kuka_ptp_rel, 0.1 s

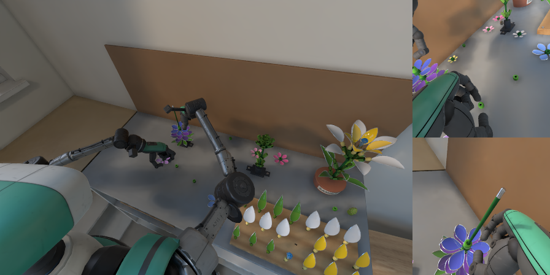R joints 84 28 -57 74 72 -67 17, 669 -63 133, -11 25 -96, 91 42 1, 10, tips 19 28 107, 18 62 107, 7 44 65, -10 42 57, -22 41 51. L joints 79 39 -72 107 79 -58 22, 480 -26 73, -24 -21 -95, -67 74 1, 12, tips 17 -28 106, 17 -66 108, 7 -44 74, -10 -40 66, -21 -39 59. Torso joints 173. Base. Camera 101 -352 761, 61 20 -76, 19 -98 -10

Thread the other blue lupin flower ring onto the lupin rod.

R: PTP_REL {A1 0.18, A2 2.25, A3 1.20, A4 1.17, A5 1.66, A6 -1.30, A7 -0.95}
R: GRIP(12.0)
R: SET_middle({middle_x -0.5, middle_y 0.3, middle_z 1.4})
L: PTP_REL {A1 0.21, A2 -3.38, A3 -0.97, A4 -1.20, A5 -0.05, A6 -0.18, A7 -0.97}
